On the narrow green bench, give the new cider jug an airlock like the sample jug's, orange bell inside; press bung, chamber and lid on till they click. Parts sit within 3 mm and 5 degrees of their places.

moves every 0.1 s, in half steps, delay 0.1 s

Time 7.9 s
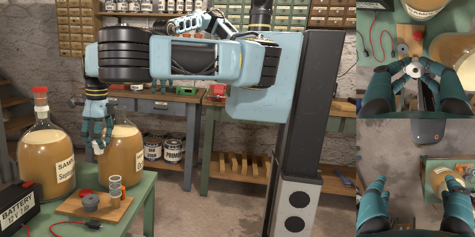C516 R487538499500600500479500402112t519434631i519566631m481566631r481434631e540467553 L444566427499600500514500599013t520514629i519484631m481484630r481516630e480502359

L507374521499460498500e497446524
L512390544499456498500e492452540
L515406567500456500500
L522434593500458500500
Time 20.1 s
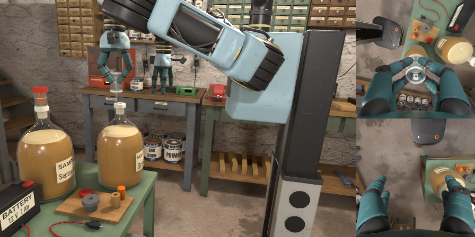C516 R487538499500600500479500402112t519434631i519566631m481566631r481434631e540467553 L455523442501600500401501489008t520512629i519487630m481488630r481513630e481479371

L489504603501484502500
L494504574501488502500
L497502540
hold
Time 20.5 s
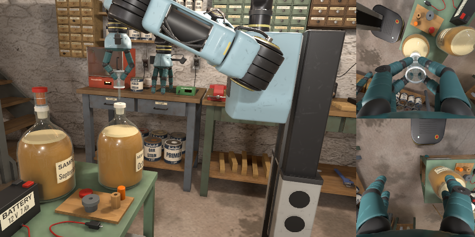C516 R487538500500600500479500402112t519434631i519566631m481566631r481434631e540467553 L453523461501600499402501479008t520512629i519487630m481488630r481513630e479478390

Lt499487494i501524487m501522488r501475486
L502500499503500501500t499491496i501519491m501517492r501480490
Li501519491m501517492r501480490
Li501519491m501517492r501480490
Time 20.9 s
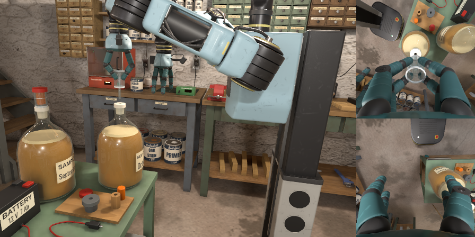C516 R487538500500600500479500402112t519434631i519566631m481566631r481434631e540467553 L453523463500600499403500478009t520512629i519487630m481488630r481513630e479479392

Li501519491m501517492r501480490
hold
L503498496
L503504496
L502512495503500501500
L502524495
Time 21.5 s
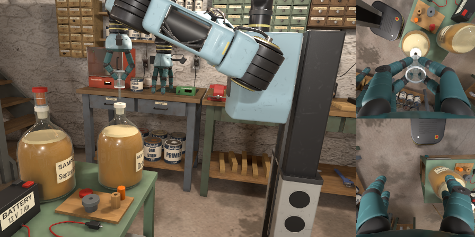C516 R487538500500600500479500402112t519434631i519566631m481566631r481434631e540467553 L453523463500600500402500478009t520513629i519487630m481488630r481513630e479479392

L502532495
L503536496
L503540496
L504540498
